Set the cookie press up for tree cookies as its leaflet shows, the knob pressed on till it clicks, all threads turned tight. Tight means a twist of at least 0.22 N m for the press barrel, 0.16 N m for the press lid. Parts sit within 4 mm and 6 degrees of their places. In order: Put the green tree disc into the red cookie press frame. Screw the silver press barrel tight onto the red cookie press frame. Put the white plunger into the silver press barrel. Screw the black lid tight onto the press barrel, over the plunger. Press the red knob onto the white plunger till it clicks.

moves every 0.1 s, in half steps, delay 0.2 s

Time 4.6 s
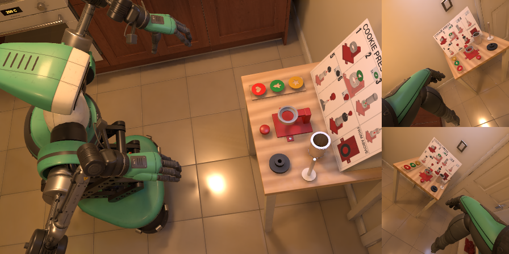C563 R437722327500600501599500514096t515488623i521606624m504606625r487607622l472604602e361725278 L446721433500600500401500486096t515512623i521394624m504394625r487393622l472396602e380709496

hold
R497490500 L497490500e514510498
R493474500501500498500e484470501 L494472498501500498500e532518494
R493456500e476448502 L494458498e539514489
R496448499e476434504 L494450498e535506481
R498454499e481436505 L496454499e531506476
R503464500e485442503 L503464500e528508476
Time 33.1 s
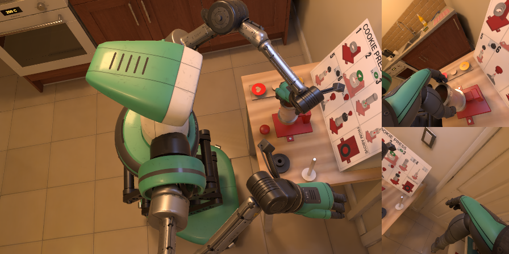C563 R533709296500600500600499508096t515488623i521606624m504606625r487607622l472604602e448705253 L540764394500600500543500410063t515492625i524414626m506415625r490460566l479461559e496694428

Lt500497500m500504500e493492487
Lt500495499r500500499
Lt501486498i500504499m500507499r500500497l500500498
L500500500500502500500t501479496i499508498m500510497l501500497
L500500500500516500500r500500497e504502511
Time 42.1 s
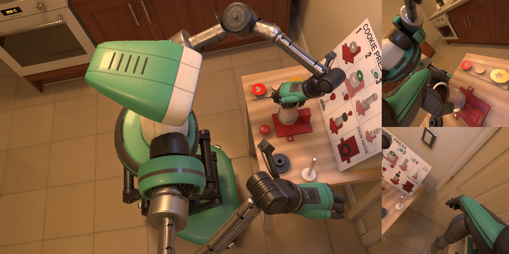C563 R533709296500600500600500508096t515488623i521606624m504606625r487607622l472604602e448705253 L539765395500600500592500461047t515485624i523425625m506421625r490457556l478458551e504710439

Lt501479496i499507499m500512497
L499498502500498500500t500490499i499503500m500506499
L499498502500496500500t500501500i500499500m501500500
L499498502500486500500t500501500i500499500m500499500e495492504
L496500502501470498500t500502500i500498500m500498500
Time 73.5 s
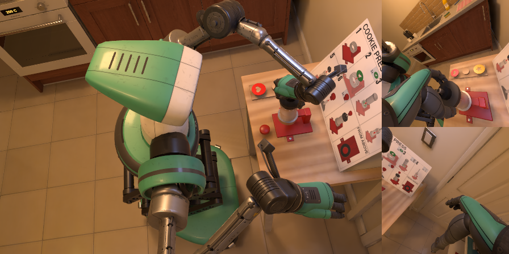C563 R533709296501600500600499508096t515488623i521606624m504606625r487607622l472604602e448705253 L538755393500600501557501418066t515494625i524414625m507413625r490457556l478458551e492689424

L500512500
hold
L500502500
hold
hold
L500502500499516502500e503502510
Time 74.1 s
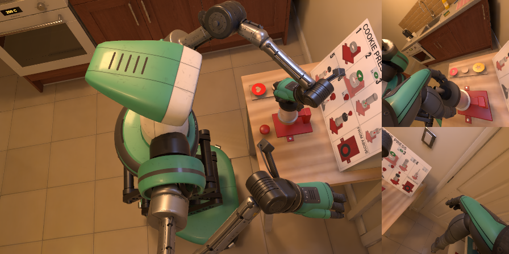C563 R533709296501600500600499508096t515488623i521606624m504606625r487607622l472604602e448705253 L538758393500600501557501418065t514494625i524414625m507413625r490457556l478458551e493690425

L500502500499538502500
L500502500500570500500
L500502500500598500500
L500502500502612501500
L500502500502614501500e483488571
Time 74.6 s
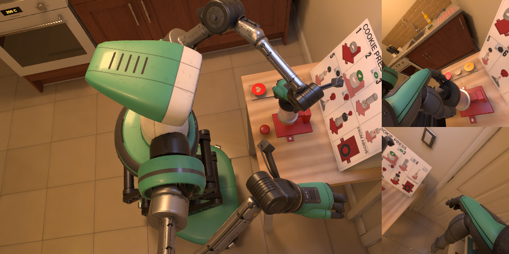C563 R533709296500600500600500508096t515488623i521606624m504606625r487607622l472604602e448705253 L538758393500600500523500403065t514494625i524414625m506413625r490457556l478458551e492689428

L500502500502614501500
L502502501500614500500
L499502502500614500500
L499502502500614500500
L499504502500616500500e467536608
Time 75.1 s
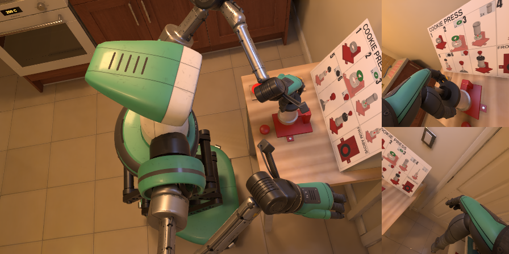C563 R533709296500600500600499508096t515488623i521606624m504606625r487607622l472604602e448705253 L538758393501600500427501432065t515495625i524414625m506414625r490457556l478458551e487686447

L499504502500614500500
L499504502500610500500
L500504503500606500500e480566575
L500504503499600502500
L500504503499594502500
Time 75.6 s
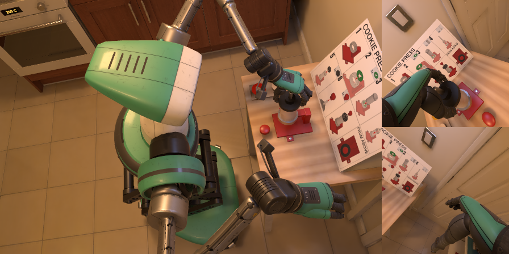C563 R533709296501600500600499508096t515488623i521606624m504606625r487607622l472604602e448705253 L538758393501600500408501538065t515494625i524414625m506414625r490457556l478458551e478700478

L500504500500594500500e522586527
Re500500500 L500506500500598500500e540602511
L502506501499602502500
L502506501498608503500
L502506501499614502500
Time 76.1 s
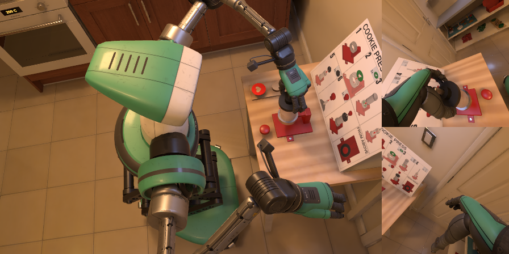C563 R533709296501600500600499508096t515488623i521606624m504606625r487607622l472604602e448705253 L538758393501600500473500596066t516494625i524414625m507414625r490457556l478458551e484720483

L500506500499616502500e566526427
L500506500500614503500
L500506500500614503500e559500404
L501506498502612501500e547490403
L501504498500602500500
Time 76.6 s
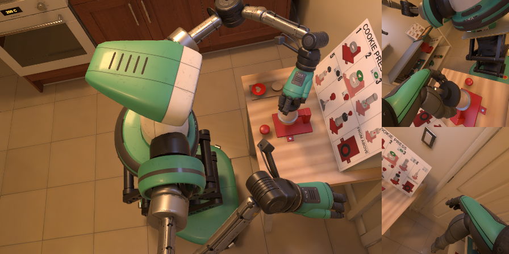C563 R533709296501600500600499508096t515488623i521606624m504606625r487607622l472604602e448705253 L538758393500600499570501571065t516494625i524414625m507414625r490457556l478458551e500726464

L501504498502592501500e523478421
L500506497502588501500t497486499i500505500m500507500e505432428
Re500500500 L500504500502588501500e489392423
L502502501502586501500e477394419
L503502500500574500500e476424433
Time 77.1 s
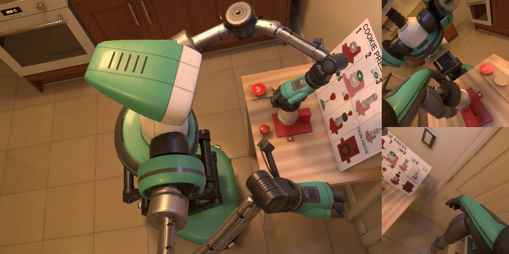C563 R533709297500600500600499508096t515488623i521606624m504606625r487607622l472604602e448704253 L538759393499600500600501500065t516494625i524414625m507414625r490457556l478458551e505719447

L501502498500560500500t499489500m500506500e480452454
L500502500500536500500t499496500i500502500m500503500
L500502500500510500500t500501500i499500500m500501500
L501502498500484500500t500501500i500499500m500499500
L501502498500464500500t500502500i500498500m500498500e510522520
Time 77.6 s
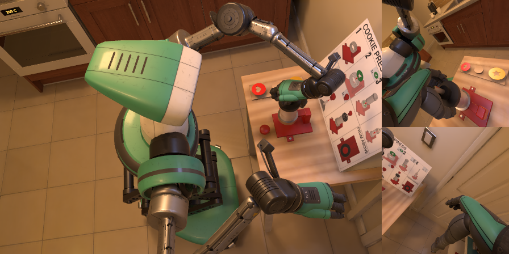C563 R533709296501600500600499508096t515488623i521606624m504606625r487607622l472604602e448704253 L538759393499600500587501451066t515495624i524413625m507413625r490457556l478458551e501701433

L501502498500434500500t500502500i500498500m500498500e511532541
L500502500501406498500t500504500i500495500m500496500e505530562
L499500502500392500500t500504500i500494500m500495500r500503503l500501501
L499502502498388499500r500502506l501502505e486530600
L499500502498386499500i499498500r500501505l500502504e482548615
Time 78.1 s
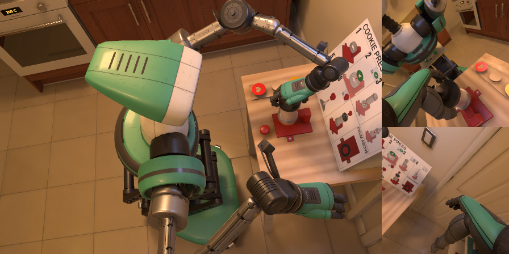C563 R533709296500600500600500508096t515488623i521606624m504606625r487607622l472604602e448705253 L538760393499600501599501516076t515499624i524407625m507408625r490458556l478458551e502707445

L500500503497386500500r500500503l501502506e469540612
L500496503498386499500r500500502
L499498502498388499500r500500502l501501504
L500498500498388499500r500500502l500500502e431472573
L500498500498388499500r500500502
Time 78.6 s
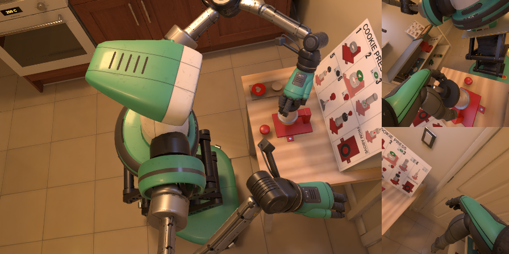C563 R533709296500600500600500508096t515488623i521606624m504606625r487607622l472604602e448705253 L538760393500600500534500594080t514501624i523405625m507406625r490459563l479461558e491713472

L499498502500394497500r500500502l500500501e432446536
L497498500500400497500r500500502
L498496499500408497500e445416486
L500498500500416497500
L499498502500422497500e454404439
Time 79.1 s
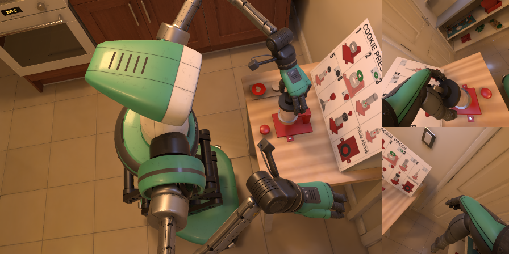C563 R533709296500600500600500508096t515488623i521606624m504606625r487607622l472604602e448705253 L538760393500600500449500586080t514501624i523405625m507406625r490459565l479461560e477702480

L499498502501422498500e468424437
L499498502501418498500e495458451
L500500500500416500500e522488464
L501500498500406500500e548508464
L501502498500394500500e573528455
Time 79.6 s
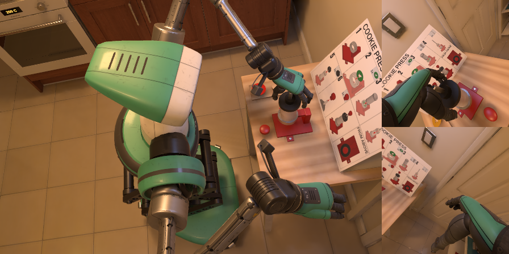C563 R533709296501600500600499508096t515488623i521606624m504606625r487607622l472604602e448704253 L538760393501600500402501520080t514501624i523405625m507406625r490459566l479461560e470682466

L502500497500388497500e573524435
L500500497501386498500
L497500498502386501500e538492395
L497498498500388500500e526492394
L498500499500388500500
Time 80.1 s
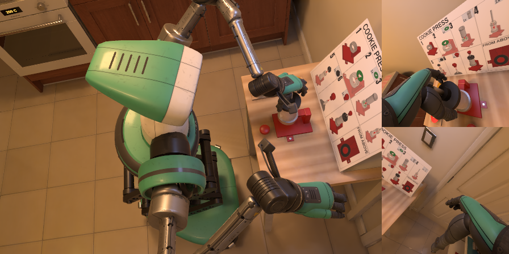C563 R533709296500600500600500508096t515488623i521606624m504606625r487607622l472604602e448705253 L538760393501600500425501434080t514501624i523405625m507406625r490459566l479461560e484685452

L498502499500386500500e530522422
L500502500500388500500
L500500500500390500500t501498500i500502500m499502500e527532455
L498500499499412502500t501495500i500505500m499505500
L497500500500440500500t500495500e506510476
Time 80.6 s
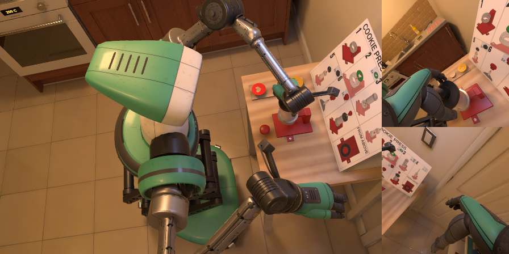C563 R533709296500600500600500508096t515488623i521606624m504606625r487607622l472604602e448705253 L538760393500600501531501405079t515500624i523406625m507406625r490459566l479461560e493690428

L499500502500468500500t500495500i500505500m500505500e496496479
L500498500500488500500t500495500i500505500m500505500
Lt500498500i500501500m500501500
Lt500494500i500502500m500502499l500499499
Lt500489500i500504500m500504499r500500497l501500497
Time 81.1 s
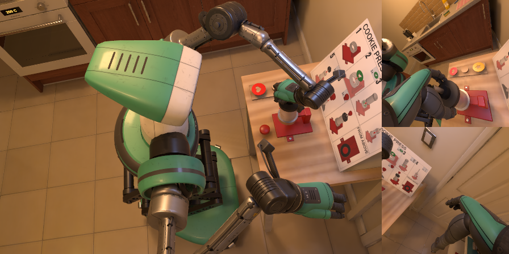C563 R533709296501600500600499508096t515488623i521606624m504606625r487607622l472604602e448704253 L538760393499600501558502418068t515495624i523412625m506412625r490459566l479461560e494691424

L500500500500514500500t501481499i500508500m500508499e501502511
L499500502500532500500t501478499i499510500m500510499l501500497
L499500502500564500500t501476498i499512500m500513499r500500497l501500497
L499500502500594500500
L499500502499610502500r500500497l500500498
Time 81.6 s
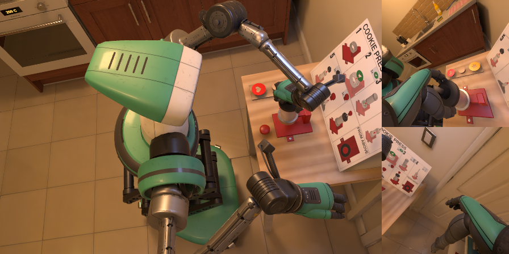C563 R533709296500600500600500508096t515488623i521606624m504606625r487607622l472604602e448705253 L538760393500600501535501406065t515493624i523413625m506413625r490460562l479461556e493689427

L499500502500614503500r499500497l500500498e485490575
L502500501502614501500
L502500501500612500500r500499497l500499498
L500500503500612500500
L500502503499614502500e467516608
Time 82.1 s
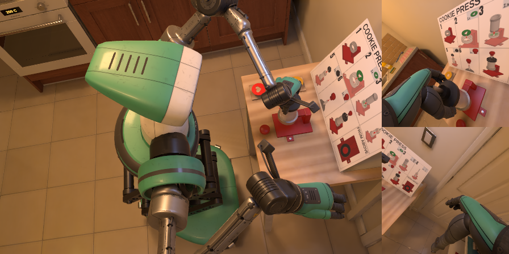C563 R533709296500600500600499508096t515488623i521606624m504606625r487607622l472604602e448705253 L538760393500600501435501424065t515494624i523414625m506414625r490460558l479461553e487686446

L500502503499614502500
L500502503499612502500m500511498r499499499l500499499e466548610
L500502503499608502500
L500502503499602502500e477562579
L502504501499596502500
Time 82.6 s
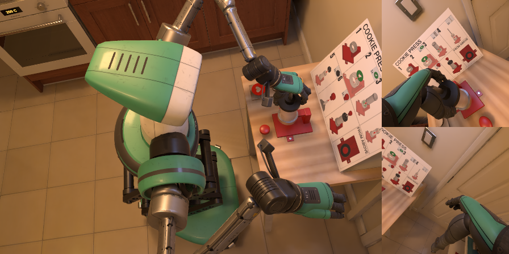C563 R533709296500600500600499508096t515488623i521606624m504606625r487607622l472604602e448705253 L538760393501600501402501519065t516494624i524414626m506414625r490458556l478459551e479696474

L502504501498594503500
L502504501498592503500e520586530
Re500500500 L503504500498596503500e539610515
L503504500499600504500e552604492
L502504501499606504500
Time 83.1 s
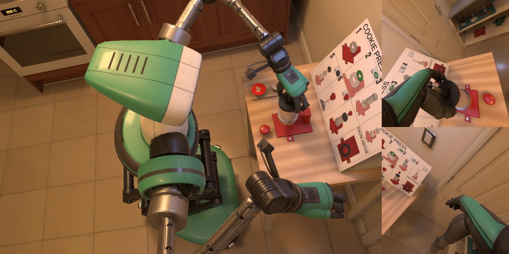C563 R533709296501600500600499508096t515488623i521606624m504606625r487607622l472604602e448705253 L538760393502600500454501589065t515494624i523414625m506414625r490458556l478459551e481717484

L501506498499612504500t499475498r500499499l500499500
L501506498499614504500e567526426
L500504497500614503500
L500504497500614503500e559496404
L500504497502614504500
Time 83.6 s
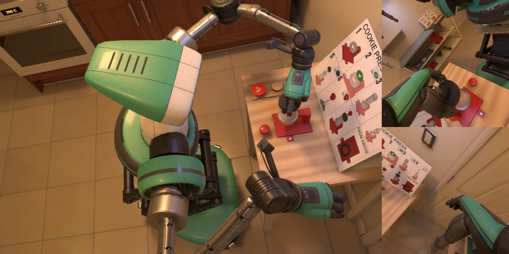C563 R533709296501600500600499508096t515488623i521606624m504606625r487607622l472604602e448705253 L538760393501600499543501590065t516494625i524414625m506414625r490457556l478458551e494728474

L500504497503606502500t498476498e538488405
L500504497502594501500e523470421
L498504496502584501500e508434430
L498502499502570501500e496418439
Re500500500 L500502500502552501500t498483499i500508500m500507500e489428449
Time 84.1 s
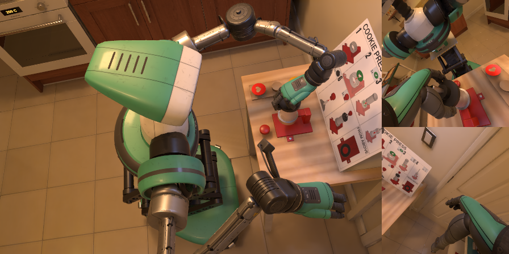C563 R533709296500600500600500508096t515488623i521606624m504606625r487607622l472604602e448705253 L538760393500600499600500509065t516494625i524414625m506414625r490457556l478458551e505720448

L500502500502526501500t500495500i500502500m500502500
L500502500502500501500t501501500i500499500m500499500
L500502500502476501500t501501500i500498500e497496508
L500502500501454498500t500502500m500498500
L500500500501424498500t500502500i499498500m500498500e485496552
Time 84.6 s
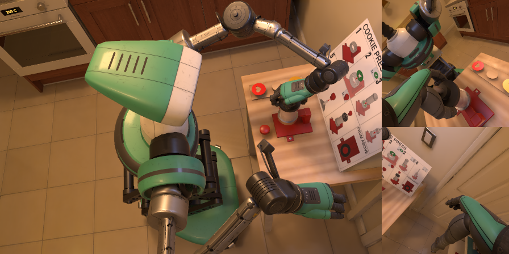C563 R533709296500600500600500508096t515488623i521606624m504606625r487607622l472604602e448705253 L538760393499600500600501492068t516495624i524412625m506412625r490457556l478458551e504711442

L500500500500398500500t500505500i499494500m500494500r500501502l500501501
Re502500501 L500500500499388502500r500501504l501502503e475532602
L499498502497386500500t500503500i500496500r500502507l501502506
L500498503498384499500l500501504
L499496502498392499500t499497500i500503500m500504500r500501507l501501506
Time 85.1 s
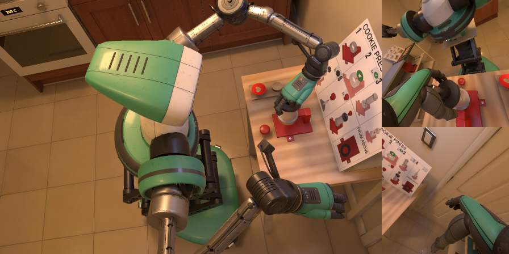C563 R533709296500600500600499508096t515488623i521606624m504606625r487607622l472604602e448705253 L538761393499600500576501565079t516500625i523406626m506406625r490458558l478460553e500713458

L498498499497418500500t499495500i500509500m500505500
L500498500499446502500i500504500m500505500r500500503
L502498501500472500500t500496500i500504500m500505500l500500501
L500500500t500496500i500499500m500505500
Lt500496500
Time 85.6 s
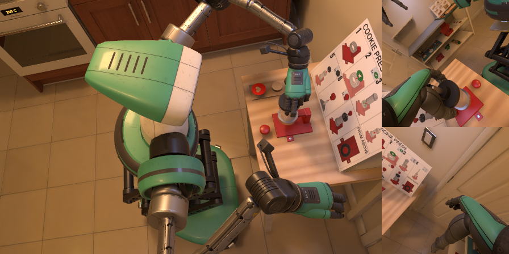C563 R533709296500600500600499508096t515488623i521606624m504606625r487607622l472604602e448705253 L538760393500600499510501600070t515496624i523411626m506411625r490460566l479461560e487712477

Lt500496500i500502500m500502500
L500500500500502500500t501487500i500506500m500505499r500500497l500500498
L500500500500510500500t501479499i500510500m500510499l501500497
L500500500500524500500t501478499i499510500m500511499r500500497e514502485
R500500500 L498500499499544502500t501477498i499512500m500512499r500500497l501499497
L498500499499556502500m500512498r500500497
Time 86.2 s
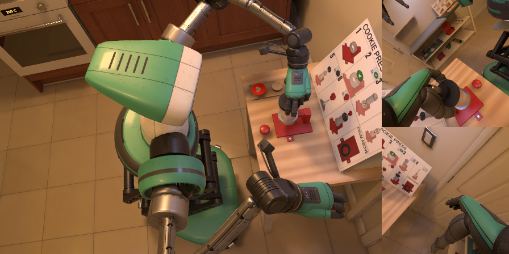C563 R533709296500600500600499508096t515488623i521606624m504606625r487607622l472604602e448705253 L538761393500600499515501599065t515493625i524413626m506413625r490460564l479461558e488712476

L498500499500554500500l501500498e532510462
L498500499500544500500r500500497l500500498
L498500499500536500500
L499500502502532501500r500499497l500500498
L500500500502530501500
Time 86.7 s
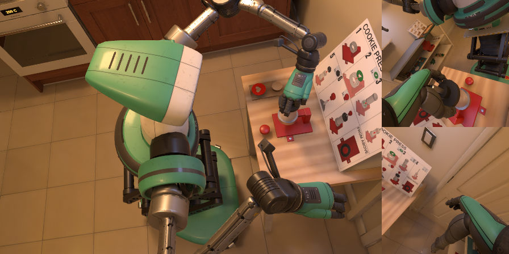C563 R533709296500600500600499508096t515488623i521606624m504606625r487607622l472604602e448705253 L538761393500600499556501583065t515493625i523413626m506414625r490460560l479460554e496715467

L498500499500530500500r500499498l500499498
L497500500500530500500e514502475
L499500502500532500500
L500500500500532500500r499499499l500499499
L500500500500530500500e511498473
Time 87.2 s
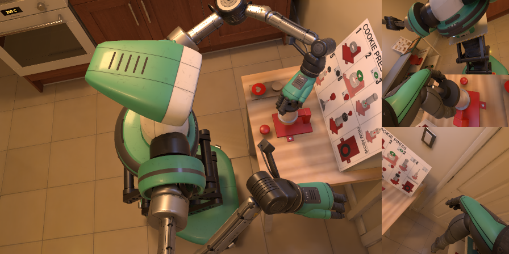C563 R533709296500600500600500508096t515488623i521606624m504606625r487607622l472604602e449705253 L538761393499600499577501563065t515493625i523414626m506414625r490459557l478459552e500717460

L499500502500530500500
L497500500500530500500r500499499
L500500500502530501500
L500500500502532501500
L499500502500532500500e508496473
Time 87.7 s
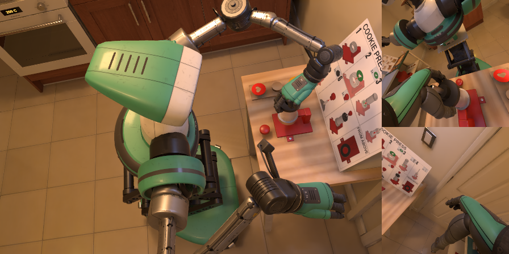C563 R533709296500600500600499508096t515488623i521606624m504606625r487607622l472604602e448705253 L538761393499600499591501541065t515494625i523414626m506414625r490458556l478459551e502717455

L499500502500530500500
L499500502500522500500t498477497
L499500502500514500500
L499500502500512500500
L499500502502512501500
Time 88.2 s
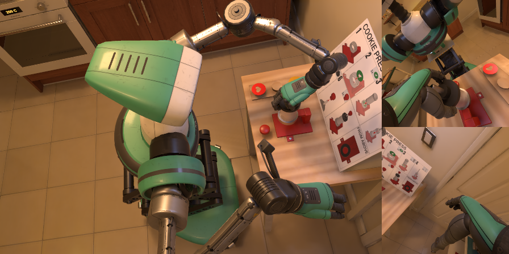C563 R533709296500600500600499508096t515488623i521606624m504606625r487607622l472604602e448705253 L538761393499600500599501516064t517493625i523413626m505414625r490457556l478459551e504717449

L499498502500512500500t496477498
L499500502498496499500
hold
hold
hold
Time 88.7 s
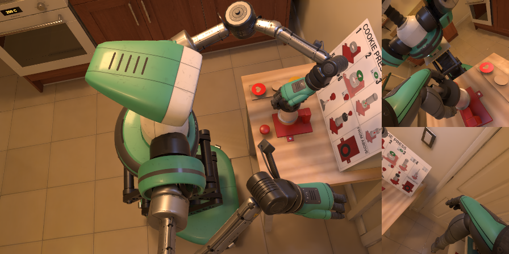C563 R533709296500600500600500508096t515488623i521606624m504606625r487607622l472604602e448705253 L538761393499600500599501511064t516493624i523413626m505414625r490457556l478459551e505717448

hold
L500498500t499488500i500505500m501505500
Lt499500500i499500500m500501500
L500496500t500501500i500499500m500499500
L500492500500498500500t500501500i500499500m500499500
L500480500500486500500t500502500i500498500m500498500
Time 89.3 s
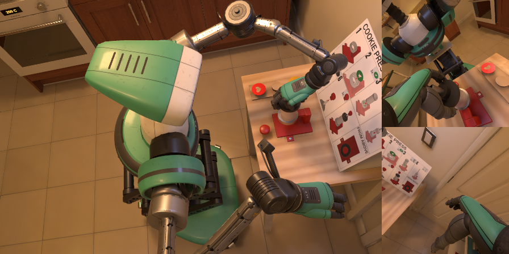C563 R533709296500600500600499508096t515488623i521606624m504606625r487607622l472604602e448705253 L538761393499600499599501512067t514495624i523413626m505413625r490457556l478459551e505718448

L500470500500470500500t500503500i500497500m500497500
L500466500500440500500t500508500i500491500m500491500r500500503l500501503e481480541
L499464502500414500500t501497500i501501500m501503500r500502510l501502509e470474565
L499464502500400500500t501491500i501509500m501505500
L499466502500396500500t501489500i500510500m501512500e457492583
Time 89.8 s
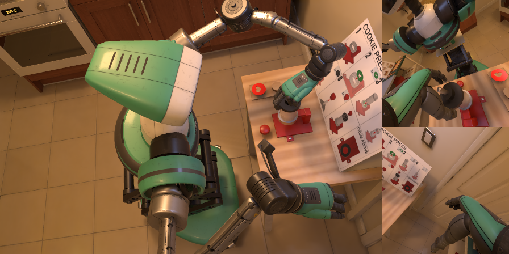C563 R533709296500600500600500508096t515488623i521606624m504606625r487607622l472604602e448705253 L538754393500600500590500544079t514501624i523406626m505407626r490458557l478459552e503715453

L502468501500394500500t500496500i500508500m500505500
L500470500498392499500t500496500i500503500m500505500
L497472500498392499500t500501500i500499500m500501500e430464565
L496472499498394499500t500494499i500501499m500504499l500500499e427452549
L494472498498394499500t500499500m500501500l500501500e430442529
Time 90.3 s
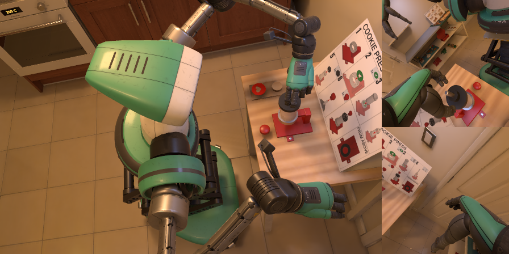C563 R533709296500600500600500508096t515488623i521606624m504606625r487607622l472604602e448705253 L538745393500600500503500600057t515490624i524417626m506418626r490459566l479461560e486708476

L491474498500394497500t500495500m500503500
L490474497500396497500t500500501m500499500
L488478496498398499500e442416468
L484482495500398500500t500501500e460424454
L479486494501398498500e492452451
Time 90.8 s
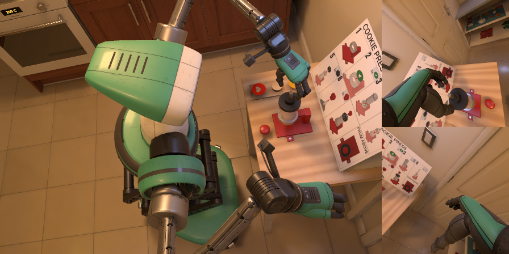C563 R533709296500600500600500508096t515488623i521606624m504606625r487607622l472604602e448705253 L536739392500600499419501559053t515487625i524419625m506419625r490459566l478461560e468690477

L479492491501398498500e526474447
L479500491500394500500e550488438
L477506490500392500500e567500426
L475512490502394501500e558494411
L475518490502394501500e538482401
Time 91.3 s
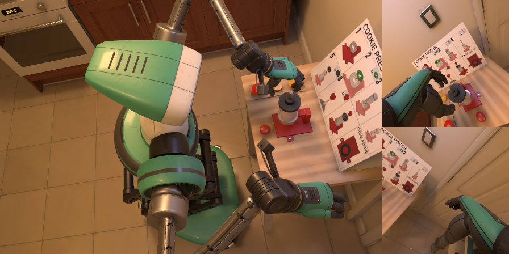C563 R533709296500600500600500508096t515488623i521606624m504606625r487607622l472604602e448705253 L531737391501600499403501475054t515487624i524419625m506419625r490460566l478462560e471683466

L475522490503394500500e525482398
L472534491502398501500e524494407
L470548490502408501500e526506424
L469576491502440501500e527516448
L466606492500476503500t500502500i500499500m500498500e530524468
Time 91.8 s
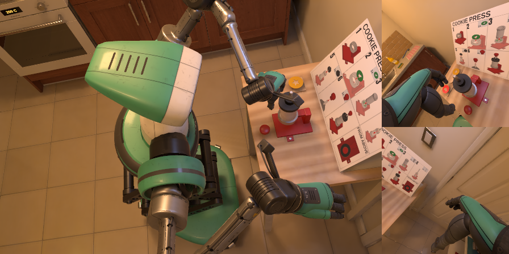C563 R533709296500600500600499508096t515488623i521606624m504606625r487607622l472604602e448705253 L523746388502600501473501404054t515487624i524419625m506419625r490459566l478462560e483680438

L472622494t500507500i500493500m500493500e535532474
L482624494t500513500i500488500m500487500e538536471
L490618497t500513500i500487500m500487500
L496608499
L500582500
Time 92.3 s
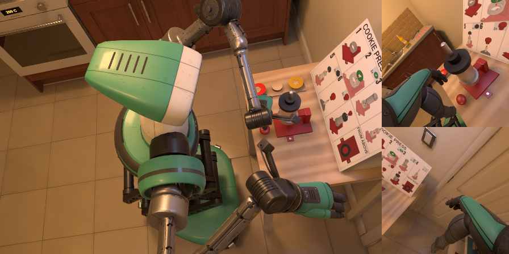C563 R533709296501600500600499508096t515488623i521606624m504606625r487607622l472604602e448705253 L517777386501600501483502401076t515498625i524408625m506407625r490459566l478462560e493689430

L500554500
L499526502e514522498
L497508500
hold
L500498500
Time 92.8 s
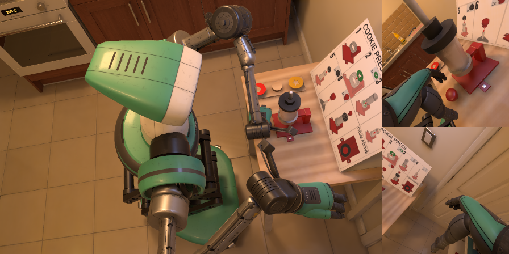C563 R533709296500600500600500508096t515488623i521606624m504606625r487607622l472604602e448705253 L517791386500600501483501401083t515502624i524404625m506404625r490459566l478462560e498696427

L500500500t500499500i500503500m500502500
L500512503t500493500i500509500m500508500
L504528505t500489500i500513500m500512500e513520503
L502530504t500489500i500513500m500512500e516526502
L500524503t500489500i500513500m500512500
L499514502t500490500i500512500m500512500
